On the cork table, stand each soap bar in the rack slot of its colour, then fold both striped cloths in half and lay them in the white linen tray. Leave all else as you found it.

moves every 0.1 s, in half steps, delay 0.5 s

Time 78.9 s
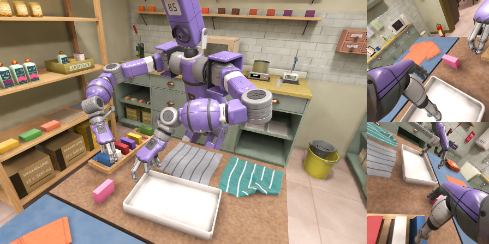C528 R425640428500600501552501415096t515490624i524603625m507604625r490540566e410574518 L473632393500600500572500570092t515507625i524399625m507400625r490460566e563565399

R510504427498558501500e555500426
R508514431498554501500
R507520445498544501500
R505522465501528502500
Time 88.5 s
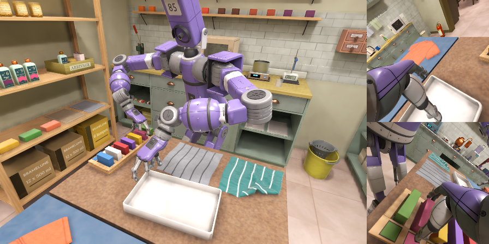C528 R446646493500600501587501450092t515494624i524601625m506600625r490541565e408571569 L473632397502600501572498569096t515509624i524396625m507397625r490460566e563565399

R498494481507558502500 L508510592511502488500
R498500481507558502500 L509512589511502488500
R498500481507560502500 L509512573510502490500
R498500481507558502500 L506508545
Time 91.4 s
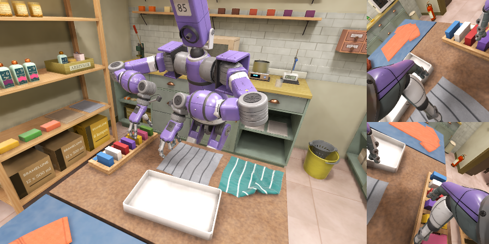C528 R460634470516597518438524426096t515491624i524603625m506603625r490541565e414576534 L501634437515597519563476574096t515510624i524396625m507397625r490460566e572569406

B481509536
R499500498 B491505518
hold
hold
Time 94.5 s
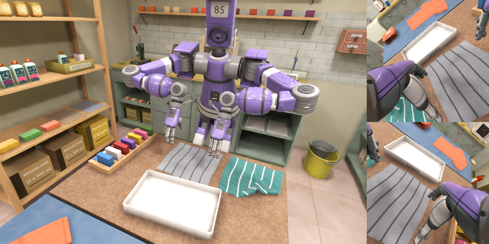C528 R497634465511597522459524412096t515488623i521606624m504606625r487575622e435576514 L544634444510597522541476588096t515512623i521395624m504394626r487393622e622569433

R499512498497500503500t500514501i500488501m500488500r500490499 L499512498496500501500t500484501i500515501m500511500r500512500
R497526497493500504500t500514501i500488501m500488500r500488500 L497526497493500504500i500511500m500511500r500511500
R496538495488500505500t500512500i500488500m500488500r500488500 L495536497489500506500t500491499i500508499m500512500r500511500
R495542494487500506500t500505500i500490500m500489500r500495500 L495542494488500505500t500496500i500503500m500511500r500511500
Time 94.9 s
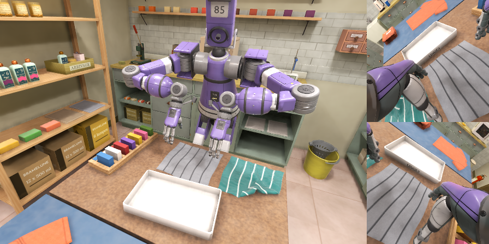C528 R497634465511597522459524412096t515488623i521606624m504606625r488604623e435576514 L544634444510597522541476588096t515512623i521395624m504394626r487393622e622569433

R493540495489500506500t500505500i500497500m500495500r500495500 L495542494488500505500t500496500i500504500m500505500r500504500
R495542494489500506500t500501500m499500500 L495542494489500506500t500498500i500501500m500501500r500504500
R495540494488500505500t500506500i500499500m499500500 L493540495488500507500t500494500i500502500
R496536495488500505500t500501500i500499500m500498500e505518506 L495536494488500505500t500499500m500502500r500501500e493522504
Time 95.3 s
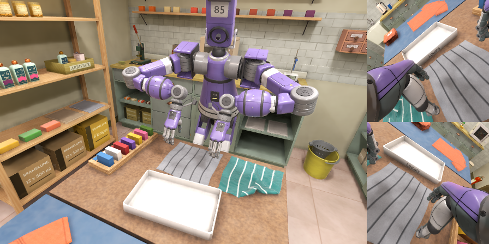C528 R496640464508598517459518411072t515504625i521591626m504592625r488590622e436579515 L544640443507598517541482589071t515495624i521411626m504407625r487407622e621573433

R495536497489500506500t500501500i501500500m500499500e505518503 L496536495488500505500t500497500i500502500m500502500r500501500e491520502
R496536495491500505500t500505500i500498500m501497500e507520502 L496534495491500505500t500502500i500501500m500503500
R497534497493500504500t500499500i500498500m500499500e507520505 L497534497493500504500
R499530498494500502500e505516503 L499530498
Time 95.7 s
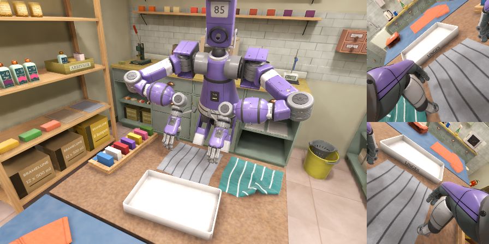C528 R495648463504600508458509410064t515509625i521587626m504587625r488585622e437585516 L542649441503600508542491590063t515491624i521414626m504413625r487414622e620579434

R500526500 L499526498498500501500
R500524500 L500524500498500501500
R499520498 L500520500
R499514498 L500516500
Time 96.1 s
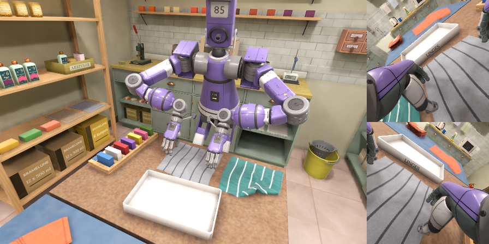C528 R494656462500600502458502409058t515512625i521585626m504584625r488585622e438589517 L541656440501600501542499591060t515490624i521416626m504415626r487415622e619584435

R500508500 L500508500
hold
hold
L500502500i500499500m500499500
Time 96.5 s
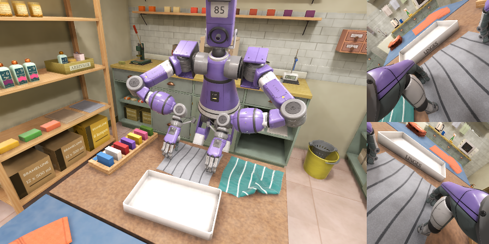C528 R494661461500600500458500409060t515509625i521584626m504584625r488585622e439591517 L541661440500600500542500591060t515491624i521416626m504416626r487415622e618587436

R501502502t500502500i500498500m500498501r500497500 Lt500497500i500502500m500502500r500503500
R501500502t500504500i500496500m500495500r500495500 L500500500t500495500i500504500m500505500r500505500
Rt500504500
Rt500504500i500495500m500495500r500495500 Lt500495500i500505500m500505500r500505500
Rt500504500i500495500m500495500r500495500 Lt500496500i500505500m500505500r500505500
Rt500504500i500495500m500495500r500495500 Lt500496500i500505500m500505500r500505500
R500502500t500504500i500494500m500495500r500495500 Lt500496500i500505500m500505500r500505500
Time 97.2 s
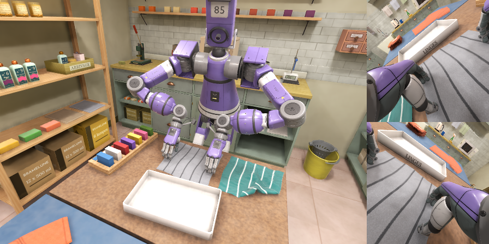C528 R494662461500600500458500409059t515510625i521584626m504584625r488584622e440592517 L541662439500600500542500591059t515491624i521416626m504416625r487416622e618587436

Rt500504500i500494500m500495500r500495500 Lt500496500i500506500m500505500r500505500
Rt500504500i500494500m500495500r500495500 Lt500496500i500506500m500505500r500505500
Rt500505500i500494500m500495500r500495500 Lt500496500i500506500m500505500r500506500
Rt500505500i500494500m500494500r500495500 Lt500496500i500507499m500505500r500506500
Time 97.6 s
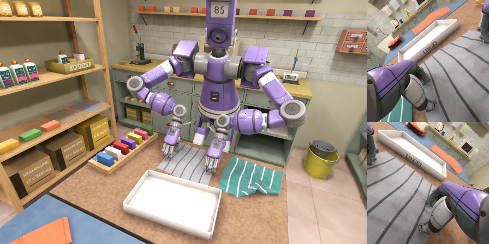C528 R494661461500600500458500409050t515514625i521578626m504580625r488577622e440592517 L541662440500600500542500591049t515485624i521422626m504422625r487422622e618587436

Rt500505500i500493500m500494500r500495500 Lt500496500i500507499m500504500r500506500
Rt500505500i500493500m500494500r500495500 Lt500495500i500507499m500505500r500506500
Rt500506500i500493500m500494500r500495500 Lt500495500m500505500r500506500
Rt500506499i500493499m500494499r500495500 Lt500495500i500504500r500506500
